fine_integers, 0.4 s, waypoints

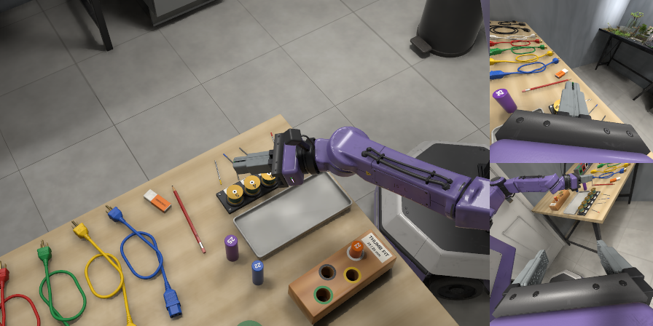R 415 -82 209, 6 87 -50, 95 -20 -23, 94. L 641 379 114, 94 2 -33, 2 -100 -2, 2. Camera 533 997 1061, 9 -55 -83, -99 -12 -3
41498,-8210,20895,-17962,-12714,-8137,9400,64074,37860,11405,-25405,-63,-18081,196

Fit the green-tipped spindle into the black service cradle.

41521,-8143,20927,-17962,-12715,-8143,9400,64266,39413,9526,-24273,-438,-19596,0
